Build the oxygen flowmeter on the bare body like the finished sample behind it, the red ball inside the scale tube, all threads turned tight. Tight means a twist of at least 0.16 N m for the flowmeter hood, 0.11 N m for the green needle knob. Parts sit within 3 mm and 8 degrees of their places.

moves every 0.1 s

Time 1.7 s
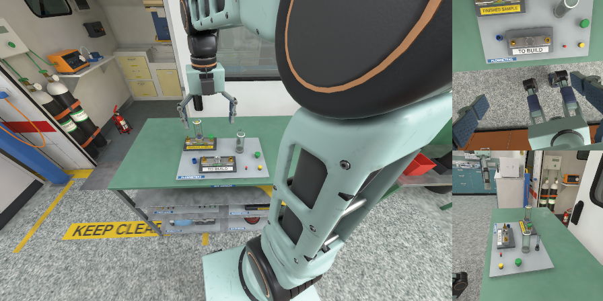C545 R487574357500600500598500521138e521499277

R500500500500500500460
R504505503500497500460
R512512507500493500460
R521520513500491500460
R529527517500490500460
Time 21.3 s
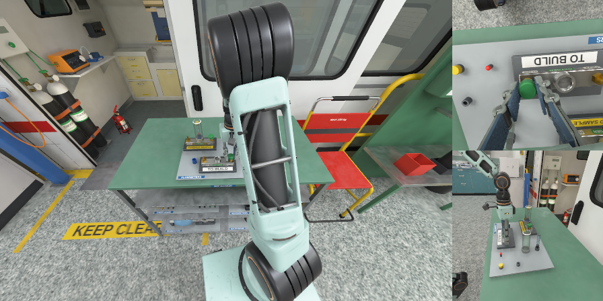C545 R506634377500600500402500479028e507511307

R500500501500503500500
hold
R500500501500500500511
hold
hold
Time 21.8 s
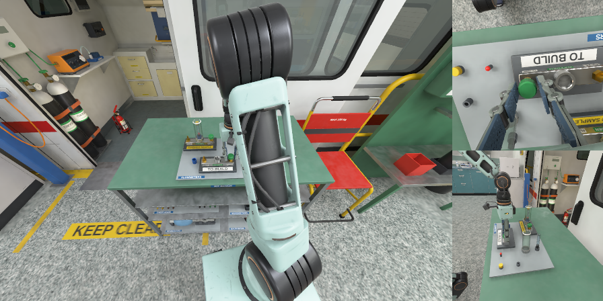C545 R506634377500600500402500481039e507511307

hold
R500500499500498500500
R500500499500481500500
R500500500500460500500
R500500500500449500500
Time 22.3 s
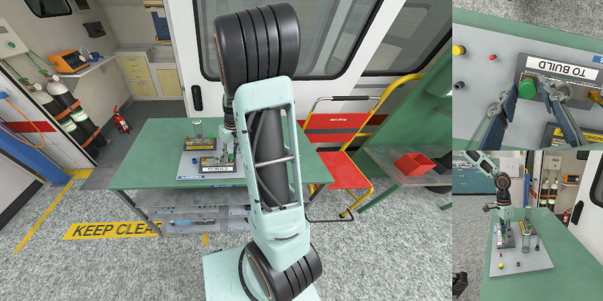C545 R506634377500600500417500444039e508511307

R500500500500447500500
R500500500500447500500
R500500500500445501500
R500500500500446501500
R500500500500447500500
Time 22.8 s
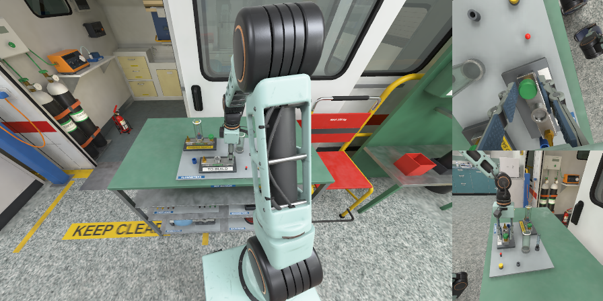C545 R506634377500600500503500400039e515510308

R500500500500445500500
R500500500500445500500
R500500500500446500500
R500500500500446500500
R500500500500446500500
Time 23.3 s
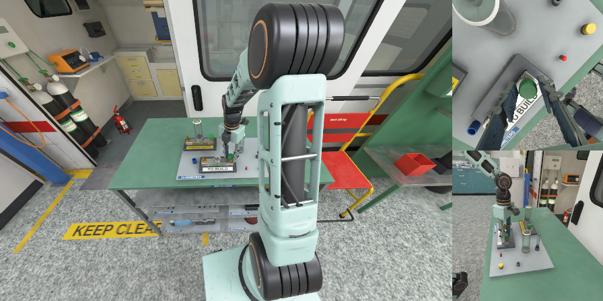C545 R507634377500600500587500451039e521510309

R500500500500446500500
R500500500500446500500e515502504
R500500499499446500500
R500500500499446500500
R499500500500445501500
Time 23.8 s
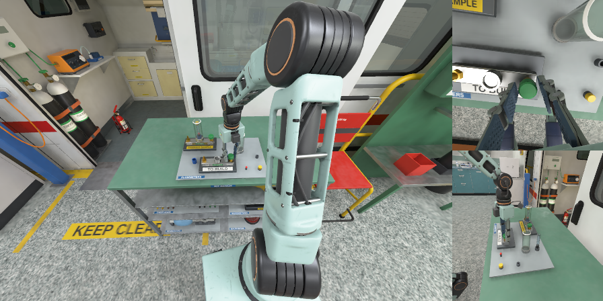C545 R507634377500600500592500540039e528511311

R500500500500447501500
R500500500500446500500
R500500500500445500500
R500500500500446500500
R500500500500446501500
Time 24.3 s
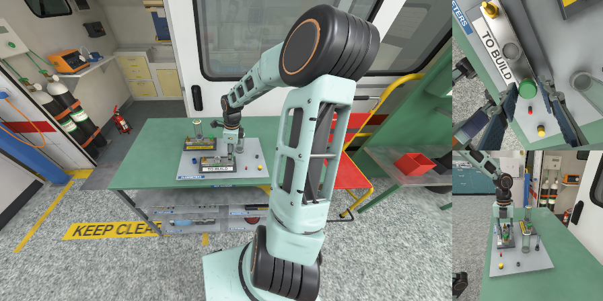C545 R506634377500600500503500600039e534512312

R500500500500446501500
R500500500501447500500
R500500500501445500500
R500500500500445500500
R500500500500447500500e520509506
